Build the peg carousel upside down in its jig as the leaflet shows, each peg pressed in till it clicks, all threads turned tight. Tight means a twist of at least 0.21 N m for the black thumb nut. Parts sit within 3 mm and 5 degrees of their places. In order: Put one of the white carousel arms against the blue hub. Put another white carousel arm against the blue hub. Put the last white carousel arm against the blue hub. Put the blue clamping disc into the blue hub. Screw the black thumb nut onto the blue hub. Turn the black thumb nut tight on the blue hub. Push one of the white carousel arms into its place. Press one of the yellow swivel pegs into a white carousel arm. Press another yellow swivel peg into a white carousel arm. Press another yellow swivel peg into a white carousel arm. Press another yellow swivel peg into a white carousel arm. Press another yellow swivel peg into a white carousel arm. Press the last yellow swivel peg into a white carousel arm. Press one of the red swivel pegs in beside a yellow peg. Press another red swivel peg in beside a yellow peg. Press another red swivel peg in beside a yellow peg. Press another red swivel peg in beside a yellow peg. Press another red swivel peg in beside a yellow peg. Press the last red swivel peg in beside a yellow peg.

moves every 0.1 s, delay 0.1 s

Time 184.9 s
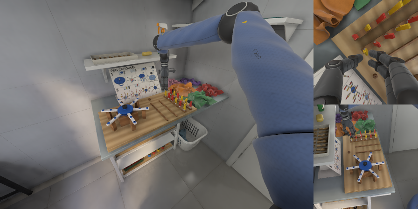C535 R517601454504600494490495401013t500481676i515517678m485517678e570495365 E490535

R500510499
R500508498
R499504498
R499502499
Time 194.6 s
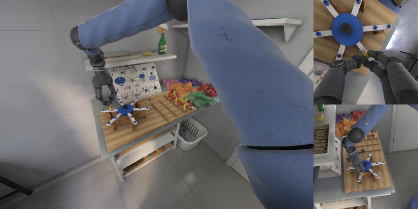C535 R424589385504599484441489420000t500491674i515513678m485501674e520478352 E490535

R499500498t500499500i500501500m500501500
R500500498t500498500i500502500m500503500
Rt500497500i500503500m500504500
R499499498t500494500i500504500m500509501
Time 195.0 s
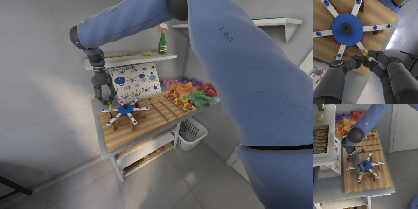C535 R424589384504599484441489420000t500489675i515515679m485502675e520478352 E490535

R499493498t500492501i500504499m500511502
R500485499t500493501i500502499m500510502
R505474501t500497501i500500499m500507502
R512468504500498500500i500499500m500504502e503481487
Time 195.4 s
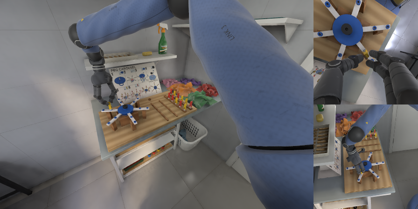C535 R424586384504599484441489420011t500482676i515519678m485513676e521476351 E490535

R529474510500496500500m500503501e518481490
R546488516501494500500e533486498
R558500521501493501500e544493505
R560506522501493501500e545496505
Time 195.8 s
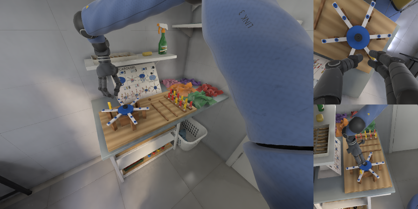C535 R436577389504599485445490417014t500481676i515518678m485517678e530469348 E490535

R559508522501493501500e544498504
R558507520501493500500e541498503
R559507521501493500500e540499501
R559508521501493500500e539500500
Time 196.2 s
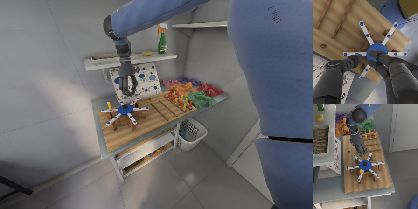C535 R461580398504599487454490412014t500481676i515518678m485517678e549467349 E490535

R558508521501493500500e537501499
R559507521502493500500e538503500
R559508521502493500500e542512505
R559508521502492500500e541514505
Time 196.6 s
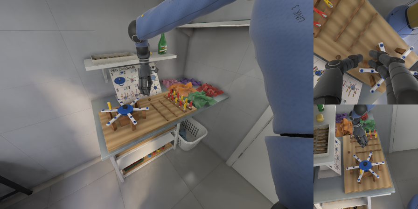C535 R489585409504599489465491407014t500481676i515518678m485517678e572468349 E490535

R558508521501492500500e535509500
R558507521501493500500e533507498
R557507521502493500500e537516502
R557508521502493500500
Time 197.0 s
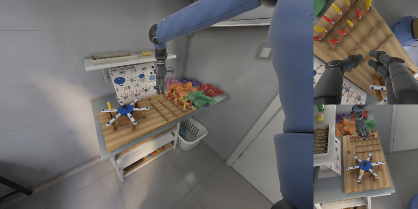C535 R511588417503599491474492404014t500481676i515518678m485517678e583471348 E490535

R554508519501494500500
R548505517501494500500
R541504515501495499500
R535505513502496499500
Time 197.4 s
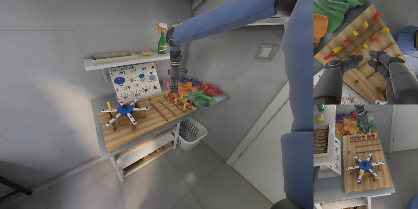C535 R534592425503600492483493402014t500481676i515518678m485517678e597476347 E490535

R525509509501496499500e514513504
R518512506501497500500e515519508
R511512503e510517507
R506509501e505511505
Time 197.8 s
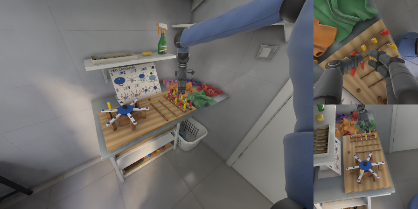C535 R546596430503600494489494401014t500481676i515518678m485517678e604480347 E490535

Re500506504
R499499499
hold
hold
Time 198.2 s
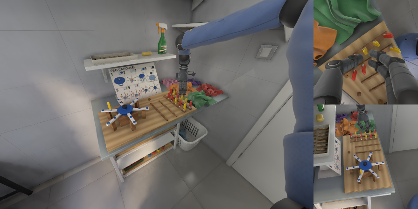C535 R548599431504600494489494401014t500481676i515518678m485517678e606482348 E490535

hold
R500502500500499500500
R499506500500498500500
R499509500
R499511499
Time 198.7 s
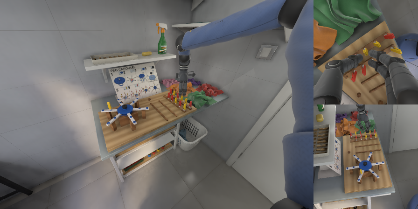C535 R548600431504600494490494401014t500481676i515518678m485517678e606483349 E490535

R499510498
R499508498
R499503499
R499501499
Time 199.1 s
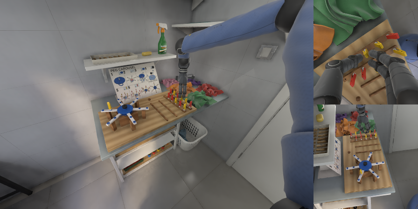C535 R548605431504600494491494401014t500481676i515518678m485517678e606485350 E490535

hold
R500499499
hold
hold
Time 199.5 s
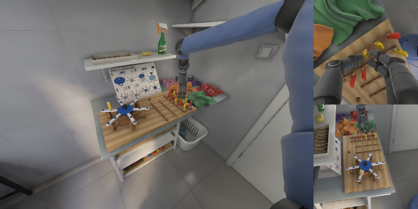C535 R548606431504600494491494401014t500481676i515518678m485517678e606486350 E490535

Rt500503500i500496500m500496500
Rt500504500i500495500
R499498499i500495500m500496500
Rt500504500i500495500m500495500
Rt500504500i500495500
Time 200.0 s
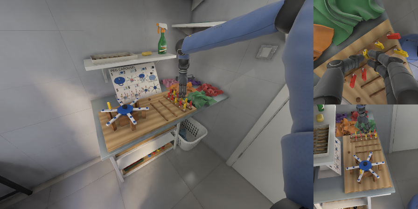C535 R548606431504600494491494401007t500484676i515514678m485514678e606486350 E490535

Ri500495500m500496500
Rt500499500i500500499m500495500
R499498499t500504498i500496498m500498499
Rt500511495i500490496m500493497
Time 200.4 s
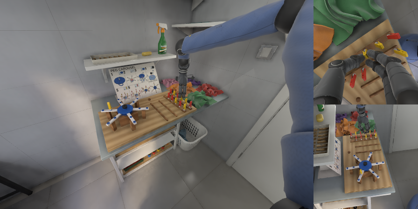C535 R548606431504600494491494401002t500486677i515512679m485509678e606486350 E490535

R499497499t500518492i500485494m500490494
R499492498t500518492i500484493m500489495
R498485497i500482492
R493474495500499500500t500515493
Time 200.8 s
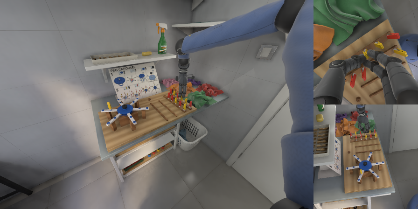C535 R548605431504600494491494401000t500490675i515512678m485502674e606485350 E490535

R486464492500498500500i500481492e489483494
R478457486500497499500e484477492
R469455481500496499500e480476491
R458468474499495499500e478482495
